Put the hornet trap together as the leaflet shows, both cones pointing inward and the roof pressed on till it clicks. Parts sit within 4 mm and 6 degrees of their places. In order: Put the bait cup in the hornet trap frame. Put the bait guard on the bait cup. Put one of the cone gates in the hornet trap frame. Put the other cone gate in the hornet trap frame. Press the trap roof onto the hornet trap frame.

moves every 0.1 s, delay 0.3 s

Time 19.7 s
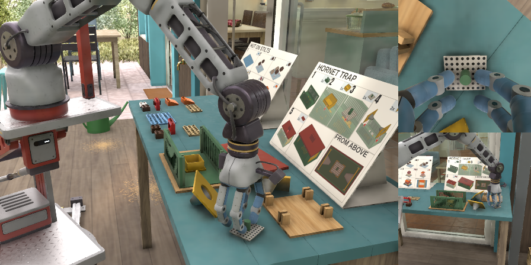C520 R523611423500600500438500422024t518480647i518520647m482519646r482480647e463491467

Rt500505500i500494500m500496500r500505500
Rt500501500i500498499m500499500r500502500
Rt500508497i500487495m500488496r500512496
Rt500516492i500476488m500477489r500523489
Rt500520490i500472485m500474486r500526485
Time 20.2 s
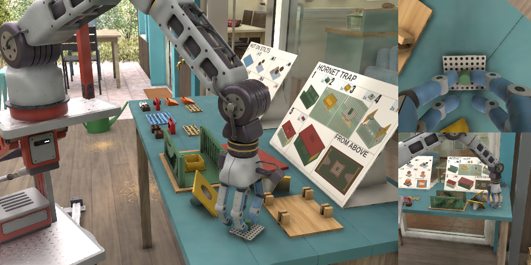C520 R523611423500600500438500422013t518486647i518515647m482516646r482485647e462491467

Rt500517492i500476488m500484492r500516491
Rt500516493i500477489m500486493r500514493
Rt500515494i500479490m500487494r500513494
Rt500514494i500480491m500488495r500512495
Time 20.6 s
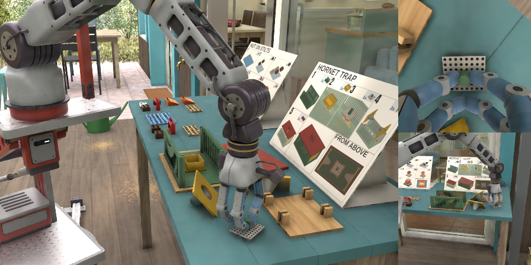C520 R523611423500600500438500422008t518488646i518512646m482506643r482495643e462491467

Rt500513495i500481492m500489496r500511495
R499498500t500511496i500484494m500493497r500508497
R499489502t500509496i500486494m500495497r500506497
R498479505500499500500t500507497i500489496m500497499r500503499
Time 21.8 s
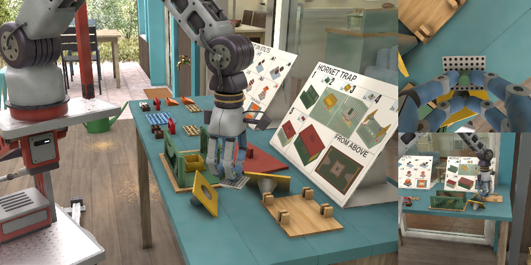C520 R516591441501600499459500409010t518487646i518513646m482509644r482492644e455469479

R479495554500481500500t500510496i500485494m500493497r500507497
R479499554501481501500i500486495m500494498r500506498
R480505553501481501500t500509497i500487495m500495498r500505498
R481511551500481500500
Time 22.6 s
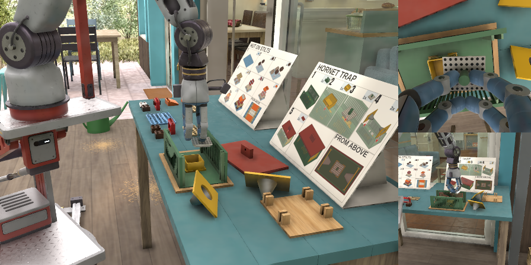C520 R498589487501600499516499401009t518488646i518512646m482507644r482494644e445449504

R500513502i500495499m500502501r500498501
R500504500500500500500t500504499
Rt500505498i500492497m500499499r500501500
hold
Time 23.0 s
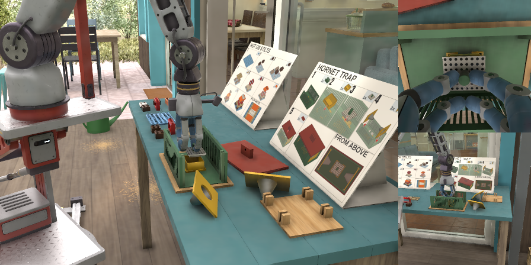C520 R494600495500600500526500403010t518487646i518513647m482508644r482493644e451453507

R500500500t500503499i500494498m500501500r500499500
R498501499i500495498m500502501
R497503498t500504499i500494498m500501501r500499500
R497505498
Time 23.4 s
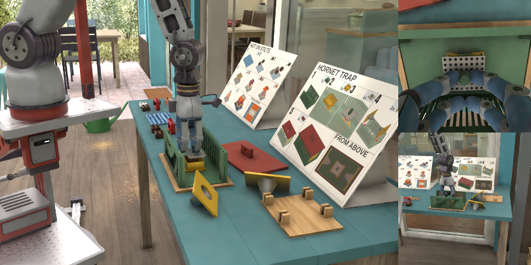C520 R495600495500600500526500403010t518487646i518513647m482508644r482493645e451454507

R499506499
R500507500i500495498
R500508500t500503498i500496498m500501500r500499500
Rt500502499i500497499m500502501r500498501
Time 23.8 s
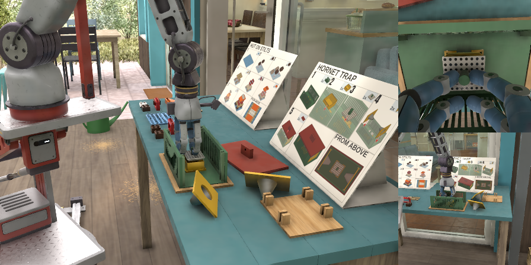C520 R494602494500600500526500403010t518487647i518513647m482509645r482492645e452455506

R500502500
Rt500505498i500493497m500498499r500502499
Rt500508497i500489496m500494497r500506497
Rt500505498i500492497m500496498r500504498
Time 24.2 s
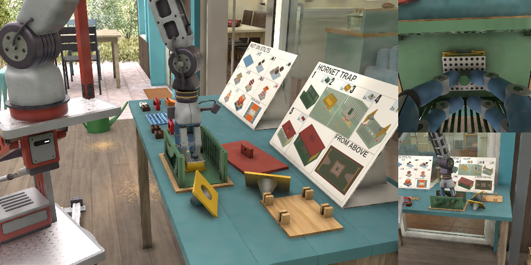C520 R494604494500600500526500403011t518487646i518513647m482510645r482490645e454456506

Rt500501500i500498500m500501501r500499501
Rt500499500i500501500m500504502r500496502
Rt500499500i500501500
Rt500499500i500501500m500503501r500497501
Rt500498500i500501500m500503500r500497500
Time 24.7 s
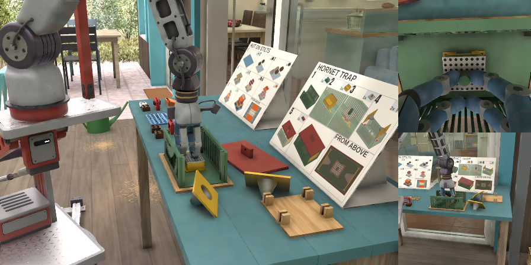C520 R494604494500600500526500403010t518487646i518513647m482508644r482493644e454456506

Rt500497500i500503500m500503500r500497500
Rt500498500m500503500r500497500
Rm500503501r500496501
Rm500503501
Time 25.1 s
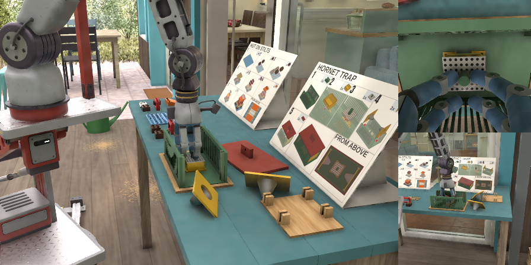C520 R494605495500600500526500403014t518485647i518515647m482512646r482489645e454456505

Rr500497501
hold
hold
R500488500t500499500i500501500m500502500r500498500
R500474500500499499500
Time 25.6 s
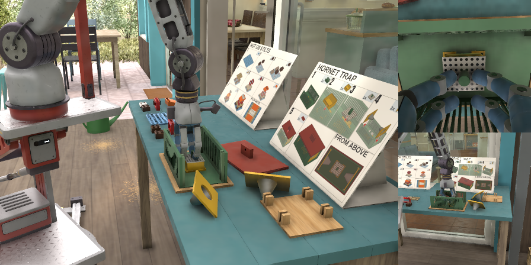C520 R494605494500600500526500403018t518483647i518517647m482516647r482484646e454457506

R499460498500492497500
R497453493499483494500
R492453482497476491500
R489461470496472490500
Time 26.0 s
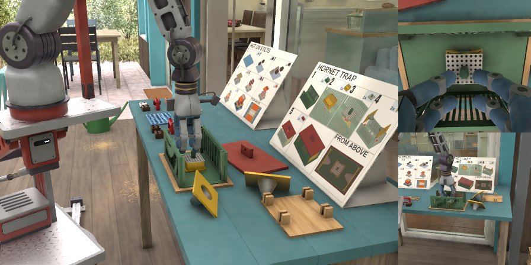C520 R494597494501600500528500404020t518482647i518518647m482518647r482482646e450453507

R488474463496472490500
R488486461495474491500
R490495462494477492500
R492500465494480493500
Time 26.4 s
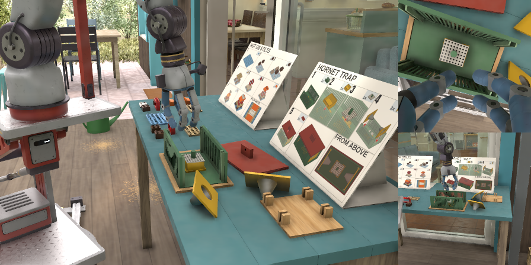C520 R491578485515599499560490420020t518482647i518518647m482518647r482482646e431441507

R493505468494482494500
R495507471494483494500
R497510473494483494500
R499512475493484494500
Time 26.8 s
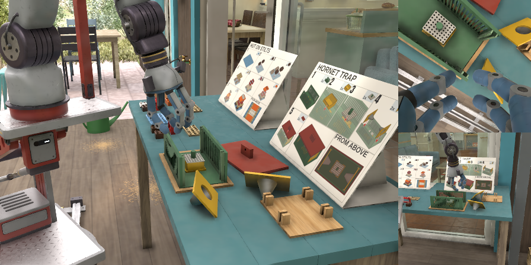C520 R487576469527596499580476445020t518482647i518518647m482518647r482482646e424439500

R501514476493485494500
R503516478493485494500
R507520480493485495500
R511524481492486495500
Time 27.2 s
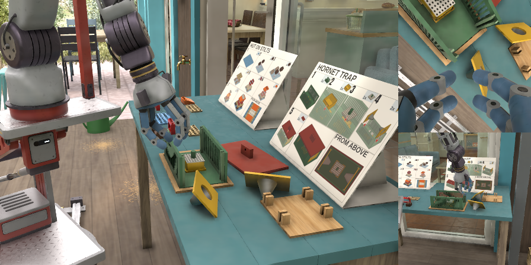C520 R486581457537593498588465468020t518482647i518518647m482518647r482482646e425442492

R514524486494490496500
R514521493497495498500
R511513498499498499500
R505505499499499499500
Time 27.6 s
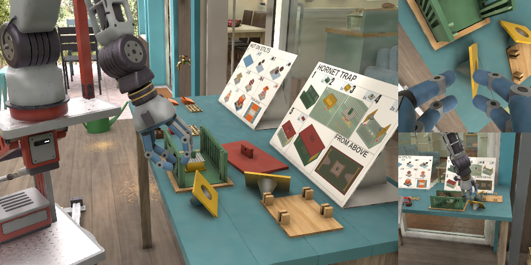C520 R490590449544590497589456490020t518482647i518518647m482518647r482482646e430449481

hold
hold
R504505500
R510511500
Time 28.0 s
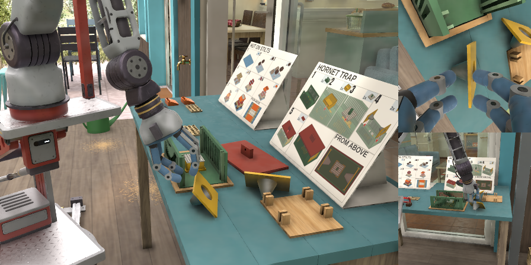C520 R494595448546589497589454494020t518482647i518518647m482518647r482482646e435454477

R513515499501499500500
R512515499
R510513499
R508509500
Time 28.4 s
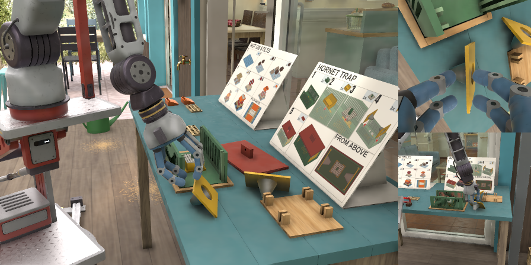C520 R497598448546589497589454494020t518482647i518518647m482518647r482482646e437456476

R505506500
R503503500
hold
hold
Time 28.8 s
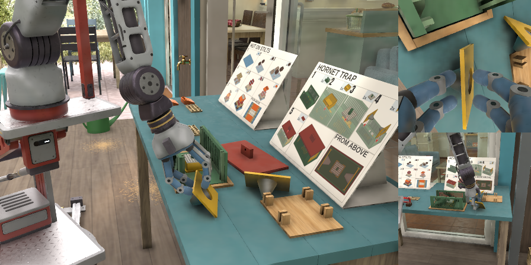C520 R501603448546589498589454494020t518482647i518518647m482518647r482482646e442461474

Rt500502500i500497500m500498500r500501500
Rt500505500i500494500m500495500r500505500
Rt500505500m500495500
Rt500505500i500494500m500495500r500505500
Rt500505500i500494500m500495500r500505500
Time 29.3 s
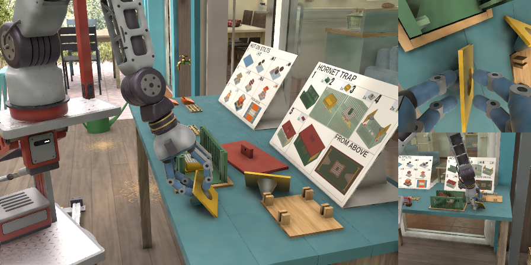C520 R501604448546589498589454494015t518484647i518516647m482516647r482483646e443462474

Rt500505500i500494500m500495500r500505500
Rt500505500i500494499m500495500r500505500
Rt500500499i500499499m500497500r500505500
Rt500508496i500487494m500489495r500510495
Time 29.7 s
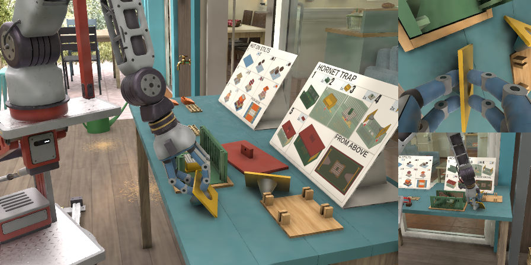C520 R501604448546589498589454494004t518490647i518510647m482511647r482489647e443461474

Rt500523487i500466479m500468480r500531481
Rt500535475i500452460m500453460r500545462
Rt500538471i500450453m500451454r500548455
Rm500452455
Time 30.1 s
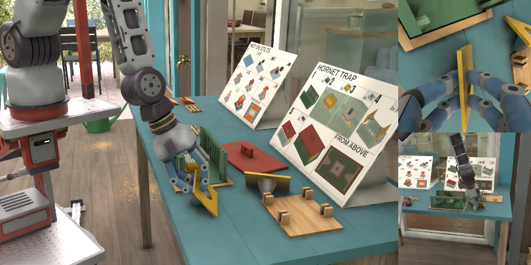C520 R501604448546589498589454494001t518491646i518508647m482509647r482492646e443461474

hold
hold
R500489500500501500500
R500478501501502501500
R500474502504505502500
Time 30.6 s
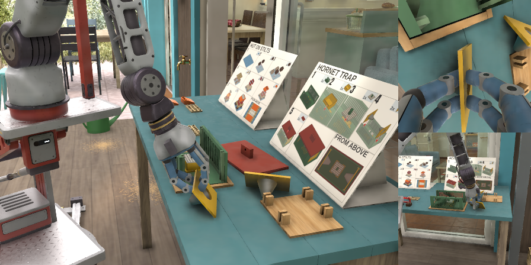C520 R501604447546589498589454494000t518493646i518507646m482507646r482493646e443461474

R501476503506508504500
R501478504507510505500
R502481504508512506500
R501482504508513506500
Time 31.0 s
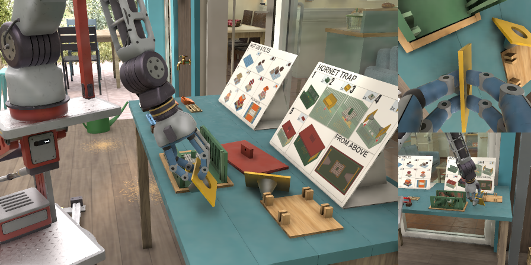C520 R501595448544590499589456488000t519493646i518507646m482507646r482493646e439456478

R501481505508514507500
R502478508509516508500
R503475511510519509500
R503472513510522511500
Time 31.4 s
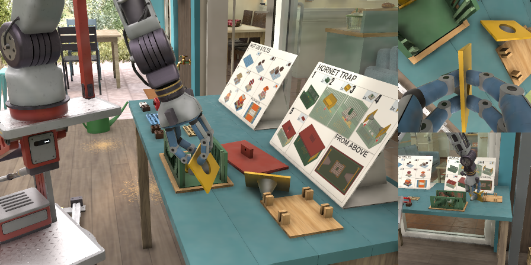C520 R501585450535594502588468465000t519493646i518507646m482507646r482493646e435450484

R503470516510525513500
R504469522510528515500
R505471527510530516500
R505481530509530517500
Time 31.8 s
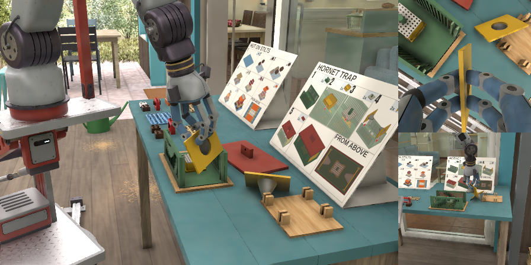C520 R502575455523597507578486439000t519493646i518507646m482507646r482493646e434447489

R505501528507528516500
R505518522505523514500
R503525512503514509500
R501522504502507504500
